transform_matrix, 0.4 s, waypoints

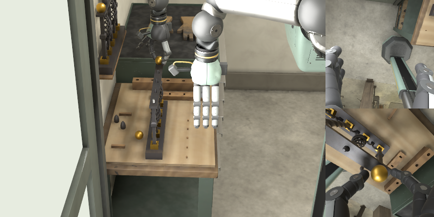R 554 -278 1108, 0 0 -100, 64 -77 0, 38, tips 0 -29 145, 23 103 129, 0 27 147, -23 103 129. L 409 338 1268, 0 0 -100, 0 -100 0, 126, tips 0 76 145, 23 -74 147, 0 -74 147, -23 -74 147. Base. Camera 479 1578 2025, 3 -85 -52, -100 -3 -1
right matrix: 0.769 0.639 -0.001 0.554 0.639 -0.769 0.000 -0.278 -0.001 0.000 -1.000 1.108; gripper: 0.038; thumb: 0.000 -0.029 0.145; index: 0.023 0.103 0.129; middle: 0.000 0.027 0.147; ring: -0.023 0.103 0.129
left matrix: 1.000 0.000 -0.003 0.409 0.000 -1.000 0.001 0.338 -0.003 -0.001 -1.000 1.268; gripper: 0.126; thumb: 0.000 0.076 0.145; index: 0.023 -0.074 0.147; middle: 0.000 -0.074 0.147; ring: -0.023 -0.074 0.147
base: 0.000 0.000 0.000

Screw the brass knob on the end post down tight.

right matrix: 0.796 0.606 -0.002 0.554 0.606 -0.796 0.000 -0.278 -0.002 -0.001 -1.000 1.108; gripper: 0.026; thumb: 0.000 -0.022 0.145; index: 0.023 0.102 0.129; middle: 0.000 0.021 0.147
left matrix: 1.000 0.000 -0.002 0.409 0.000 -1.000 0.001 0.338 -0.002 -0.001 -1.000 1.268
